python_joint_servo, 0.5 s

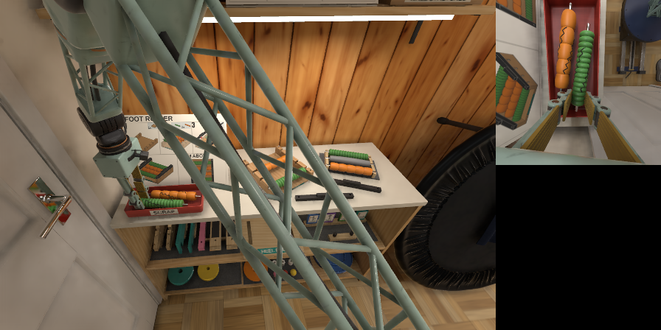R joints -43 42 95 0 42 -39, 633 557 46, -1 0 -100, -99 15 1, 34. Torso joints 6. Base. Head -5 40. Camera 65 203 665, 76 -7 -64, -9 -100 0
arm.servo_j([-0.744, 0.742, 1.662, 0.007, 0.740, -0.684])
arm.gripper.move(0.034)
torso.move(0.006)
base.move(0.000, 0.000, 0.000)
head.move(-0.088, 0.699)

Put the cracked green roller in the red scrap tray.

arm.servo_j([-0.744, 0.746, 1.664, 0.004, 0.733, -0.681])
arm.gripper.move(0.045)
head.move(-0.090, 0.699)
